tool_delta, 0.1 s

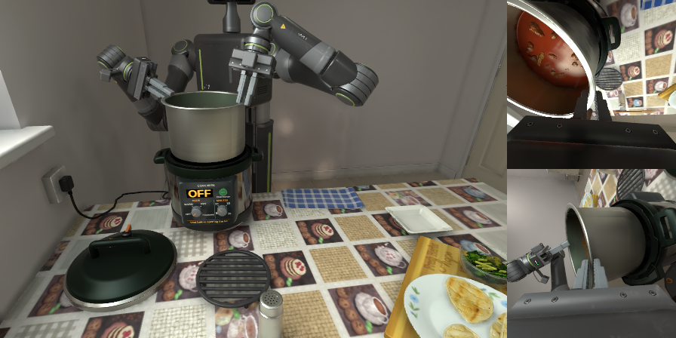R -245 146 830, 84 43 -33, -41 90 14, 8. L -26 146 753, -26 93 -28, 94 17 -30, 12. Camera 1281, 0 42 91, 100 0 0

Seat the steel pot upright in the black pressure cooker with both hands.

R500501499500500500492 L500500499500499500488
